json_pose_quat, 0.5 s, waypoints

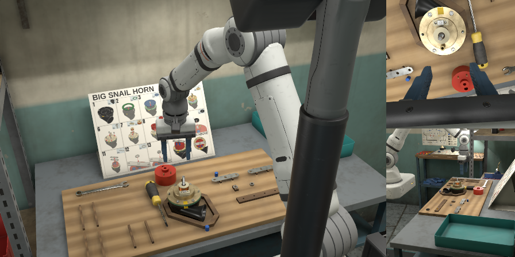R 562 130 1036, -1 1 -100, 20 98 0, 58. Base. Camera -400 420 1704, 82 -29 -50, -34 -94 -1
{"arm": {"position": [0.562, 0.130, 1.036], "rotation": [0.005, -0.101, -0.995, -0.002], "gripper": 0.058}, "base": [0.000, 0.000, 0.000]}

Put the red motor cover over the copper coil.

{"arm": {"position": [0.670, 0.141, 0.972], "rotation": [0.003, -0.021, -1.000, -0.003], "gripper": 0.085}}
